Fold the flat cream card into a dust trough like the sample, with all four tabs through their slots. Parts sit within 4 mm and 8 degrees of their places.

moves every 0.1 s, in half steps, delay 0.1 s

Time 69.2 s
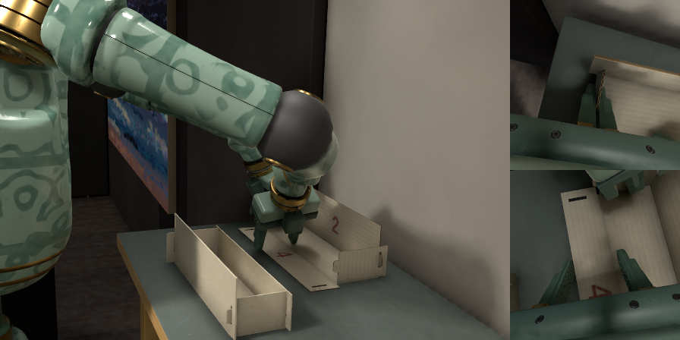C513 R512601528486584553591490540060e514530431 L522601558542589519539502408001e432528560

R507478505
R509474505
R513470508
R519470509
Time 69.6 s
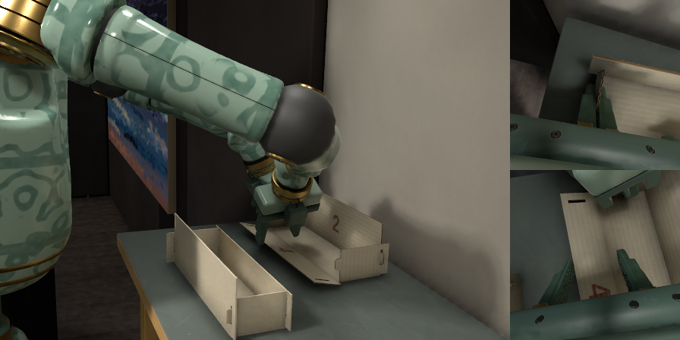C513 R513597529486584553591490540060e515528430 L522601558542589520539502408001e432527560

R523470511 L497502494
R527474512502502498490 L495506491498504500500
R523478511 L495506491496504499500
R519480509503502496485 L497504494
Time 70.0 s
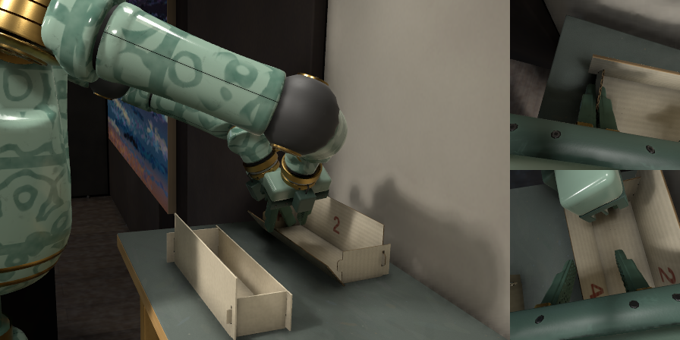C513 R517592531486583553591489540051e516526432 L522602558542589518539501408001e432528560

R515484508
R513490510
R516494514
R520496515
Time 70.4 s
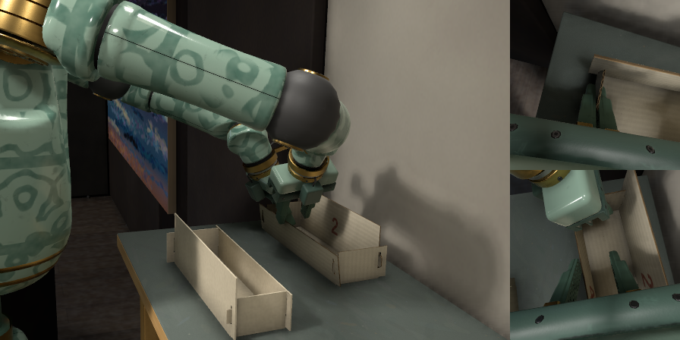C513 R521590533487583554591488540041e516525434 L522602558542589518539500408001e432528560

R513496512
hold
hold
R504498503
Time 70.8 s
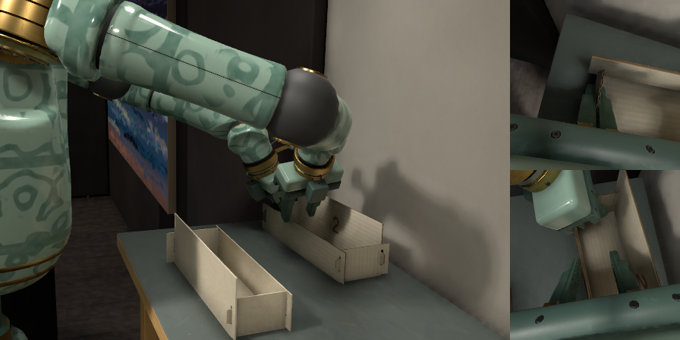C513 R522589534487584553591489540041e516525435 L522602558541589518540501408001e432528560

R502498502
R490496497
R479490493 L497500494498504500529
R481470493
R490450497 L498490500
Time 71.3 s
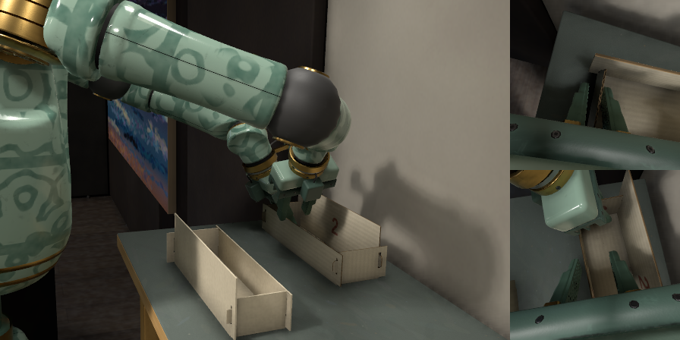C513 R519586533488583554591488539040e517523433 L522602557542589517538500408030e432528560

R495434489 L494454499
R495426481500500500520 L486418500500500500507
R493428465 L475404503
R493436451500500502530 L469406508500500500536
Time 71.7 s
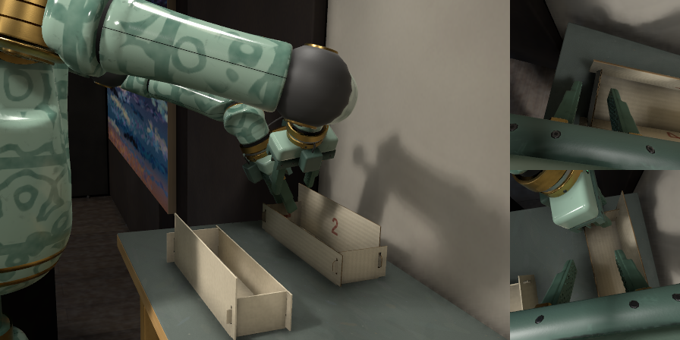C513 R518571529488583554591487539060e519516427 L519588558542589517538500408037e429520570

R492446438 L464410515
R491454434500498500525 L459416521500500500540
R491466446 L461434521500500500537
R493476461 L470454516
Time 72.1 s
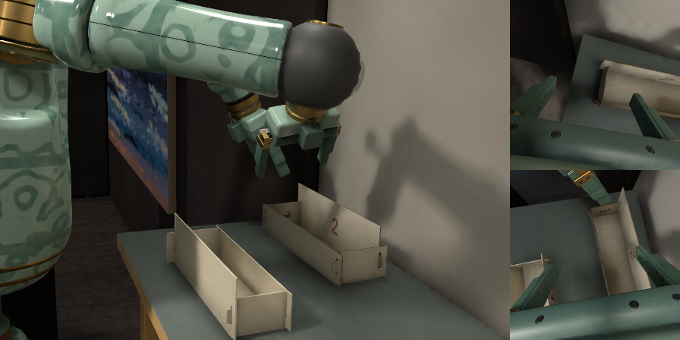C513 R517561516488583554591487539110e518510413 L511570561543589517538500408110e422509581

R497488479500500502500 L484476510
R499496494
hold
hold
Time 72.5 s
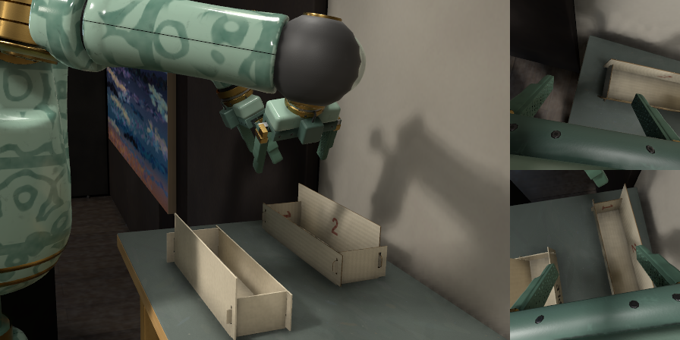C513 R517559513487583554591488539110e518509410 L509567563542589517538500408110e420507583

hold
hold
hold
hold
